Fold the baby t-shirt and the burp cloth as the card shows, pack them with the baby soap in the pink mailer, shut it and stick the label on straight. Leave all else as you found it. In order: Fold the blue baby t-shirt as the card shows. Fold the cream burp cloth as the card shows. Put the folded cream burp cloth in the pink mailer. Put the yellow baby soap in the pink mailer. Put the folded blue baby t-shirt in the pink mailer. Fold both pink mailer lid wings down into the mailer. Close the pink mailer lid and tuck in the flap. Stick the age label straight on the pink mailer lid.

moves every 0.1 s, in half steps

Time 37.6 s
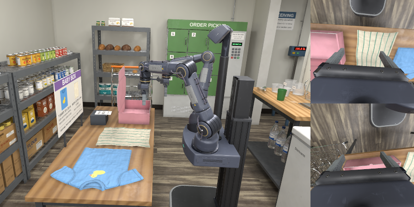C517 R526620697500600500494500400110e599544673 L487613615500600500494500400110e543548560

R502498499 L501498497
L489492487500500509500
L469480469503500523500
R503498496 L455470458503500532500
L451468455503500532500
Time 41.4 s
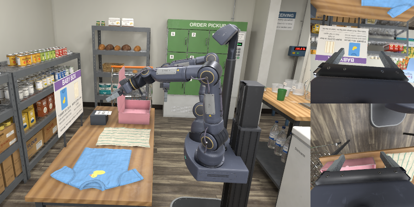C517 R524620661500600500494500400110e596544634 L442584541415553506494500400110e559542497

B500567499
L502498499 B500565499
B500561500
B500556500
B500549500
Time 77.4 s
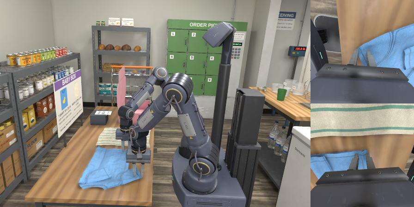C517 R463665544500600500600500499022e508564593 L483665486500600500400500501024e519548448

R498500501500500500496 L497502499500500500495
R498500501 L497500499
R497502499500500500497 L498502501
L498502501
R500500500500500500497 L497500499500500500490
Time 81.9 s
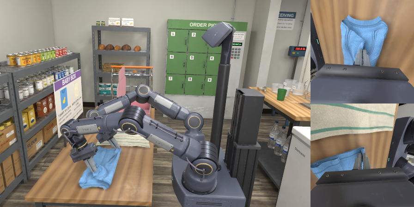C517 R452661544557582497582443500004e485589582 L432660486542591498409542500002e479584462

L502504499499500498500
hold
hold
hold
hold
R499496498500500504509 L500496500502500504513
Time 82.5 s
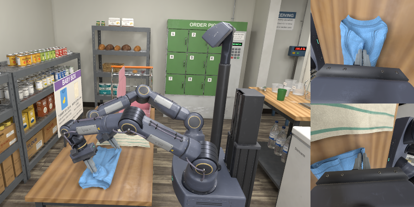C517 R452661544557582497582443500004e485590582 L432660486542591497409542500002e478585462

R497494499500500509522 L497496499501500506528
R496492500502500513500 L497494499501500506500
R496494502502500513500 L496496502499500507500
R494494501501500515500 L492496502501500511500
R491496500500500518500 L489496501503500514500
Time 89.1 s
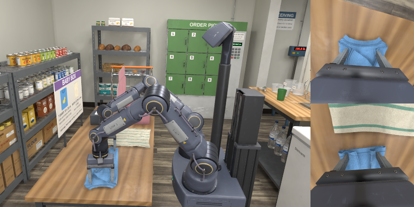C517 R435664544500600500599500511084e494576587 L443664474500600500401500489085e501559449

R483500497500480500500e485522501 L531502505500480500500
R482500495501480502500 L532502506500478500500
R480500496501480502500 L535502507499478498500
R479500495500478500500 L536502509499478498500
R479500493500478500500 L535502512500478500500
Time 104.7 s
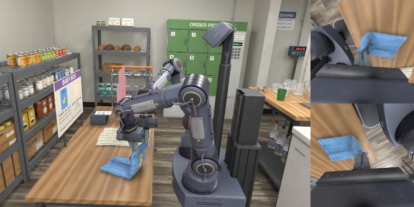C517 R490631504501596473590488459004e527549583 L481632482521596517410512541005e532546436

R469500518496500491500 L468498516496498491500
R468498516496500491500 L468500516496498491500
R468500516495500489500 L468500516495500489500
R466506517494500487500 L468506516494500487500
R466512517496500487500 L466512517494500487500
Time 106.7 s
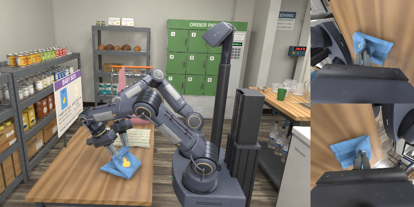C517 R466643515531586460581454464004e503567589 L457643493551586504419546536004e493565454

R489518505496500493500 L489516505496500493500
R491518504498500492500 L489518505496500493500
R491518504496500491500 L491520504496500491500
R489518505496500491500 L489518505496500491500
R489518505496500491500 L489518505496500491500
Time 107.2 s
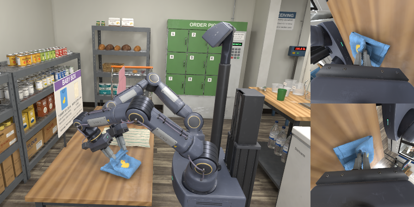C517 R463647516537583457578448465004e498573590 L454648494557582502422553535004e486572459

R491518504496500491500 L491518504496500493500
R491518504496500493500 L491518504496500493500
R494516505496500493500 L493516504496500493500
R494518505497500495500 L495518503496500493500
R495518503497500495500 L495518503497500495500
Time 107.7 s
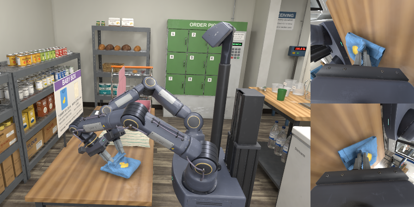C517 R460653517543578455574441467004e493579590 L451653495563578499427560533004e481580463

R495518503499500494500 L495518503497500495500
R495518503499500494500 L495518503497500495500
R495516503497500495500 L495516503497500495500
R498508501 L498508501
R501502502
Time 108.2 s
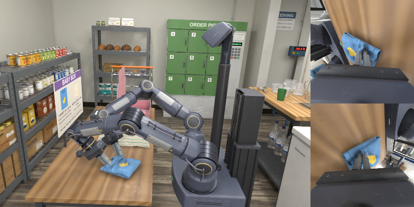C517 R459657518546576453571437468004e490584590 L449657496566575498429563531004e478586466

hold
hold
R500498500501500502510 L500498500501500502510
R498496501502500504516 L498496501502500504516
R498494501503500505500 L496494502503500505500
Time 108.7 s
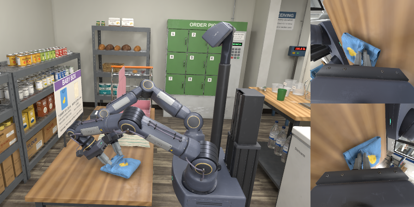C517 R458657518544577454572439467011e490583590 L449657496564577498428561532004e478586465

R498494501503500505526 L496494502503502505526
R498494501503500505500 L498494501503502505500
R498496501504500507500 L499496503504500507500
R495498503505500511500 L495498503505500511500
R491500504508500516500 L491500504508500516500
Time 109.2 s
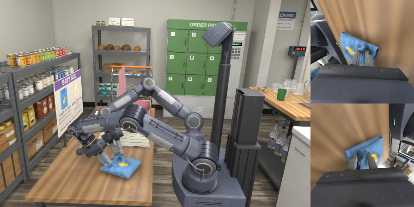C517 R457656519538582457577446465030e492580589 L447656497558582501423554535023e479583464

R491500504507500519500 L489502505507500519500
R491500504507500519500 L491500504507500519500
R489502505509500518500 L491500504509500518500
R489502505509500518500 L488500504509498518500
R487500506508500516500 L487502506508500516500
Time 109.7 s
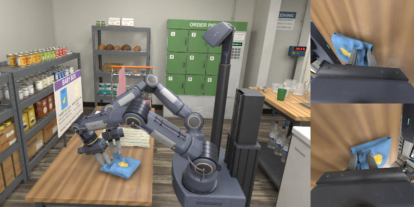C517 R453657520523590463585463462030e496575588 L443657498543590508415537538030e483576460

R487500506508500516500 L487502506508500516500
R486502507506500517500 L486502507505500515500
R487502506505500515500 L486500507505500515500
R486502507507500514500 L488502508507500514500
R486500507507500514500 L487500504508500516500
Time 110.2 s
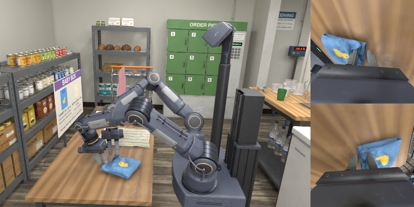C517 R449657522510595469589478460030e498571587 L439658500530594513411523540030e485573457

R487500506507500514500 L487500504507500514500
R486502507507500514500 L486502507507500514500
R486500507504500513500 L486500507504500513500
R484498508504500513500 L484498508504500513500
R484498508506500513500 L485498510506500513500
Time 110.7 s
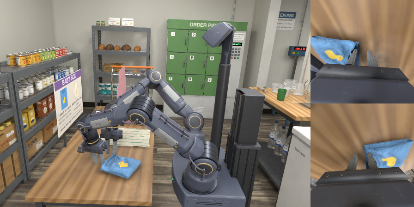C517 R445658524499596474591490459030e500568585 L435658502519597518409510541030e487571455

R486498507505500511500 L484498508505500511500
R486498507505500511500 L486498507505500511500
R485496510505500511500 L487494509505500511500
R489482505 L489480505
R495466503 L495468503
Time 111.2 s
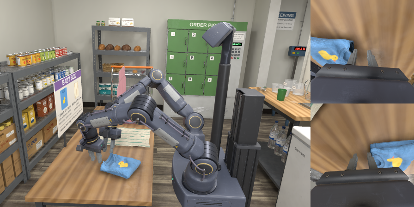C517 R441656526490597478591500459030e502566584 L431656504511597522409501541030e488570454

R496460502 L496462502
R503458501501500502507 L502458499501500502506
R527452496504500500500 L522452485496500502500
R555446489507500496513 L542444468493500504513
R567442487509500496500 L554442460491500504500
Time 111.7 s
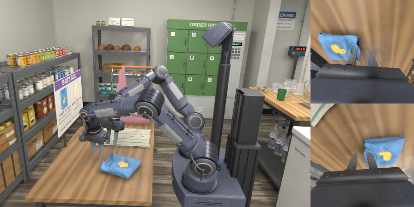C517 R446644525491598481591500459030e508560584 L435644501509598520409500541030e495563452

R567442487509500496520 L556442459491500504520
R567442487507500496500 L556442459490500503500
R564446489507500496500 L550446462492500502500
R539466494505500497500 L531468478
L512488492
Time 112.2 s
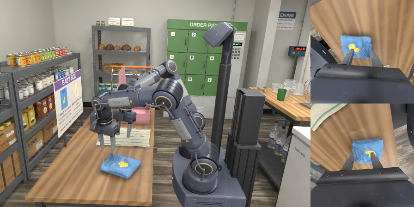C517 R462630522493599488591501459050e519552582 L448631491506599513409500541050e510553446

hold
hold
hold
hold
B500497500
B500488500
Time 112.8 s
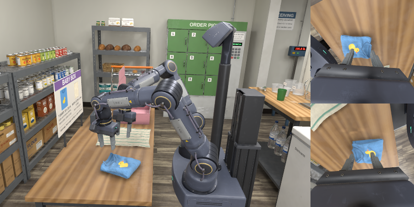C517 R461630522494599488591501459050e519552583 L447631491506599513409500541050e510553446

B500474500
L503498505 B500461501
L504498507498500501500 B500451501
B500444500
B500440500
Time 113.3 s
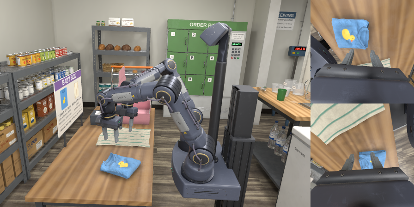C517 R463630544494599488591501459050e521552605 L449631513506599513409500541050e512553468

B500439501
B500441501
B500445501
B500454500
B500464500
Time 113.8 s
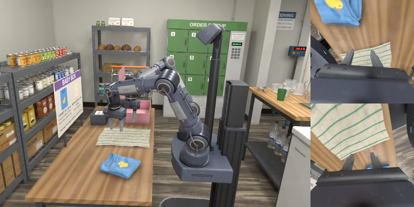C517 R465630575494599487591500459050e522552635 L451631544506599513409500541050e514553499

B500477500
B500490500
hold
hold
hold
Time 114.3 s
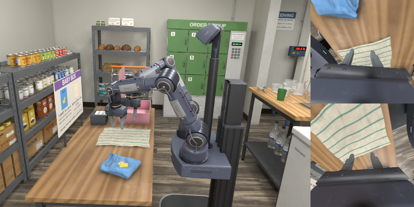C517 R465630580494599488591500460050e523552641 L451631549506599513409500541050e514553505

hold
hold
hold
R512502505502508499500 L488502512498486501500
R522506509504516498500 L475506526496470500500
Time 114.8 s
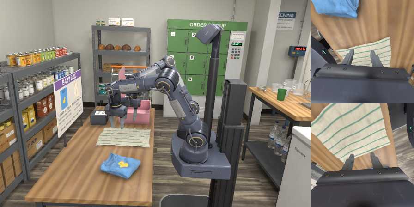C517 R466631581494599488590500457050e523552641 L450631550505599513407500537050e513553506

R528508511503520496500 L469508533496466500500
R527508509503520496500 L469508531496466500497
R527506509503520496500 L469506531496466500500
R525506510503520496497 L469506529496464500500
R526508512504520498500 L470506530496466500500
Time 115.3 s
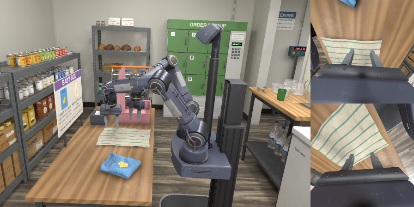C517 R472633584495600492581499441050e528550641 L441633559502600509400502504047e506557515

R528508511505518497500 L470506530496466500500
R527506509504518496500 L470508530494466501500
R525506510503520496500 L469508529494466501500
R525508510503520496500 L470506530496466500500
R527508509503520496500 L469506529496466500500
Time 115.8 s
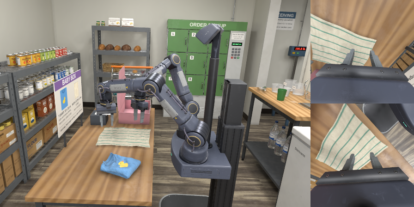C517 R479635587497600496568499427047e531548641 L432635567501600505404502472047e499563526

R527506509504520498500 L470508530496466500500
R525506510504518498497 L471508528496466500497
R527508509504518496497 L472506529496466500500
R525508510503520496500 L472508529496466500500
R519512506501522497500 L482512527498466501500
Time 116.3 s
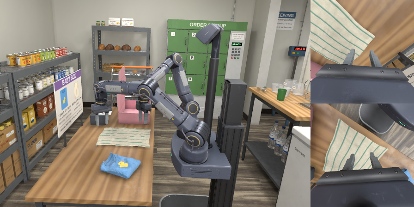C517 R486638590500600500553500416044e535546642 L424638575501600500418501442044e492572538

R512516501502522499500 L492516524498466501500
R511518499502520499500 L496518520500468500500
R509518500500520500500 L498518519501468502500
R507518501500522500500 L499518521501466502500
R507518501500522500497 L498518523500466500497
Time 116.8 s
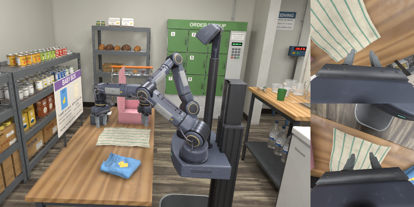C517 R488642590500600500537500407044e534546640 L422642581500600500438500421044e491577544

R509518500500522500500 L497518521500468500500
R509518500500522500500 L499518521500466500500
R509518500501522502500 L499518521501466502500
R509518500501522502500 L499518521501468502500
R509518500500522500500 L497518521500466500500
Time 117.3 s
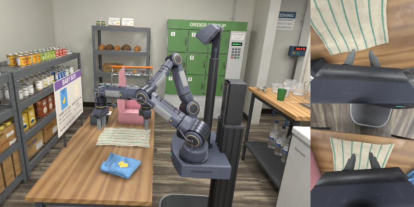C517 R490648590500600500516501401041e534546639 L421648587500600500466500406041e489582550

R507518501500520500500 L497518521500466500500
R508518498500522500500 L498518523500466500500
R508516498500520500500 L499516521500470500500
R506510499498512501500 L501510511500482500500
hold
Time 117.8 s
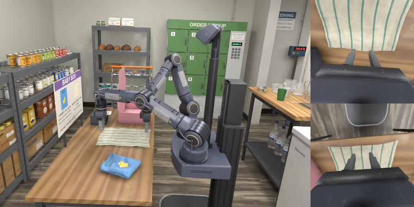C517 R491653591500600500497500400041e532547637 L420653593500600499496499400041e488589555

hold
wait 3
R502500499
L503498496
R501500497
L501498497
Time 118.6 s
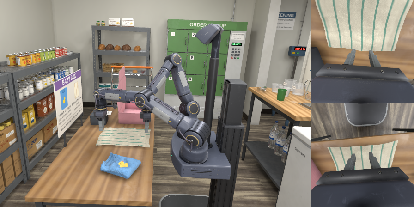C517 R491653590500600500497500400041e532547637 L420653593500600500496500400041e488589554

hold
hold
R503518501 L501518497
R504538500 L501538497501498502500
R504546500 L500546496
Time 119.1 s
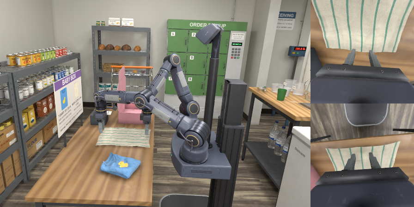C517 R492656590500600500497500400041e530547636 L420656593500600500496500400041e487589554

R502540499 L501540497
R502528499 L502528499
R502514499 L502514499
R503506501 L502506499
R502506499 L502504499
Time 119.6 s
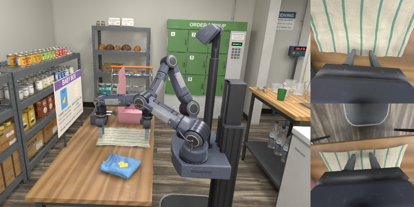C517 R492664591500600500497500400041e525549634 L419664592500600500497500400041e487591554

R502506499 L502504499
R502504499 L502504499
R502502499502500499497 L502504499
L502502499500500500497
R502502499500500500500 L502502499499500498496
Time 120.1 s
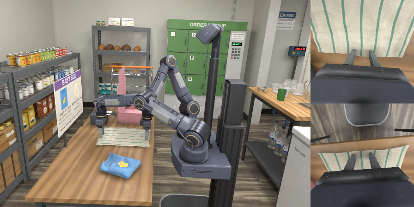C517 R492665591500600500497500400041e524549633 L419665592499600500497500400041e486591554

R502502499500500500496 L502502499499500498508
R502502499500500500500
R502502499500500500503
hold
hold
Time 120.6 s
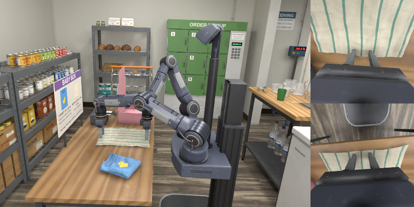C517 R492665591500600500497500400037e524549633 L419665593500600500497500400039e486592555

hold
hold
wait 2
R502502499500500500493 L504502498500500500494
hold
R502502499500500500493 L502502499500500500493
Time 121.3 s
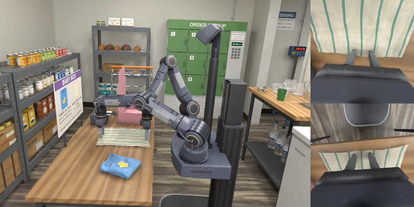C517 R492665590500600500497500400033e524549633 L419665593500600500497500400039e486592554

hold
hold
hold
R502502499501500502494 L502502499500500500495
hold
R503502501500500500500
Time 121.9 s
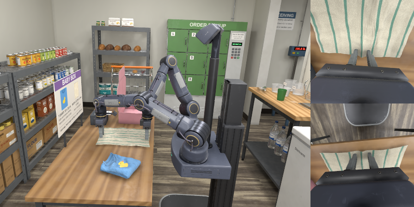C517 R492665590500600500497500400033e525549633 L419665593500600500497500400028e486592555

hold
hold
R502502499
R502502499500500500495 L501502497500500500495
hold
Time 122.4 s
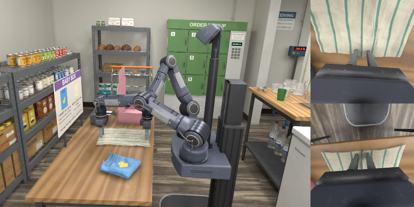C517 R492665591500600500497500400023e524549633 L419665593500600500497500400028e486592555

hold
hold
hold
hold
R502502499500500500494 L502502499500500500494
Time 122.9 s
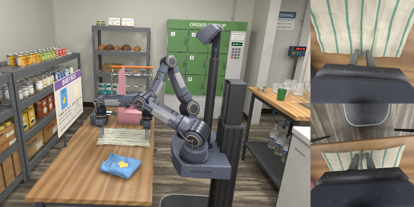C517 R492665591500600500497500400023e525549633 L419665592500600500497500400023e486592554

hold
hold
hold
R502502499500500500495 L504502498500500500495
hold
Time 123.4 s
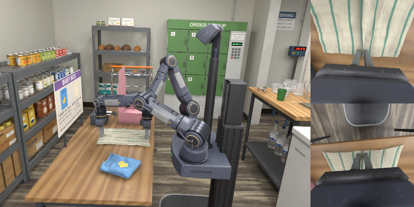C517 R492665591500600500497500400012e524549633 L419665592500600500497500400012e486592554

L502502499
hold
R502502499500500500494 L502502499500500500494
R502502499500500500494 L502502499500500500494
R502502499500500500495 L502502499500500500495
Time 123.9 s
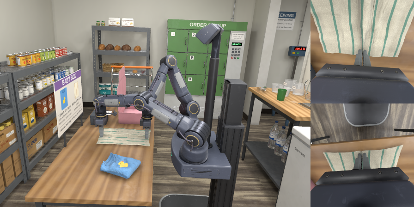C517 R492665590500600500497500400002e524549633 L419665592500600500497500400003e486592554

hold
hold
hold
hold
hold
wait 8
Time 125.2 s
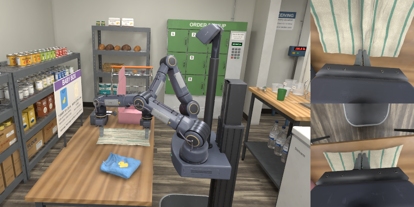C517 R492665590500600500497500400002e524549633 L419665592500600500497500400002e486592554

R503488501 L502488499
R504474500 L502474499
R504464498 L502462499
R504464498 L502462499
R504462500503500501500 L502460499503500501500
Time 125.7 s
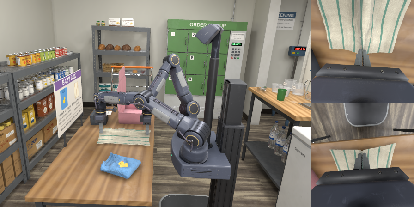C517 R492658591500600500497500400002e529548636 L419658593500600500497500400002e487590554

R506460499504500500500 L504460498504500500500
R507460496506500499500 L507458496504500500500
R506460499 L506458499504500500500
R506458499504500500500 L506458499504500500500
R506458499504500500500 L506460499504500500500
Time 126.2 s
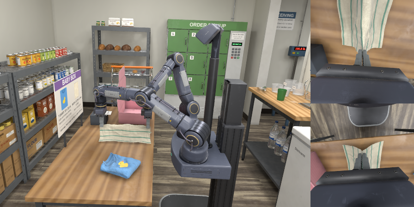C517 R493646591500600504497504400002e536545637 L420646592501600504497504400002e488585552

R508460498506500499500 L506460499504500500500
R506462499506500499500 L506460499504500500500
R506460499506500499500 L505458497506500499500
R508460498506500499500 L505458497507500501500
R505460497506500499500 L507460496507500501500
